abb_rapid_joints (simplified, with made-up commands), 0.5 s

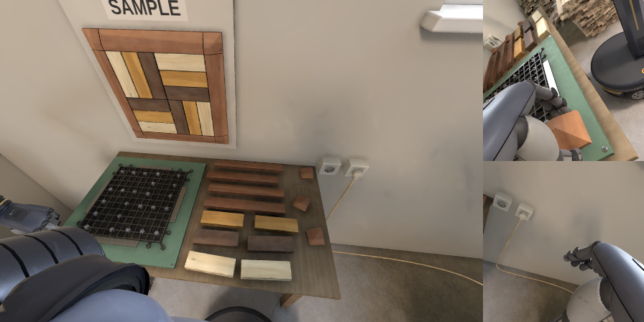R joints 102 95 -69 134 -92 85 -141, 380 -360 386, 0 0 -100, 100 0 0, 96, tips 15 -12 123, 21 106 124, 4 106 125, -13 107 122, -28 104 102. L joints -49 55 54 57 102 -104 -130, 106 658 58, 2 -5 -100, -31 95 -6, 45, tips 15 -13 125, 24 -73 125, 6 -73 125, -10 -42 57, -22 -42 52. Torso joints 764. Base. Head 24 47. Camera 123 32 655, 62 28 -73, 41 -91 0
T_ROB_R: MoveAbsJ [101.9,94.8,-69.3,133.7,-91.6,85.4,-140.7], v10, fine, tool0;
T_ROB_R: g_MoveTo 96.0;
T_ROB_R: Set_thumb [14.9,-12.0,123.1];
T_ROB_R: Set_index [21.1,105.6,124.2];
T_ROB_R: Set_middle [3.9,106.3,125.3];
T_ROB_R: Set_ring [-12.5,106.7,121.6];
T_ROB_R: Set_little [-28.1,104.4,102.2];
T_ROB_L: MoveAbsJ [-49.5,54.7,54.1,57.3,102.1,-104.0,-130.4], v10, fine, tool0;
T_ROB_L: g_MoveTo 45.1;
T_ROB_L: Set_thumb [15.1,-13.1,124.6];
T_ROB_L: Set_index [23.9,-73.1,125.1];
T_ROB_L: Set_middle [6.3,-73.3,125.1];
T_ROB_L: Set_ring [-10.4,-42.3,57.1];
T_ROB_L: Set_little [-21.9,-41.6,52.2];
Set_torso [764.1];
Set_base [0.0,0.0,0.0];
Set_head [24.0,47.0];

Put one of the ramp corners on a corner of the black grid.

T_ROB_L: MoveAbsJ [-49.4,54.7,53.9,57.2,101.9,-104.0,-130.5], v10, fine, tool0;
T_ROB_L: g_MoveTo 30.5;
T_ROB_L: Set_thumb [15.2,-22.0,123.3];
T_ROB_L: Set_index [23.6,-69.1,124.5];
T_ROB_L: Set_middle [6.1,-69.8,124.2];
T_ROB_L: Set_ring [-10.6,-42.6,56.8];
T_ROB_L: Set_little [-21.3,-40.7,52.9];
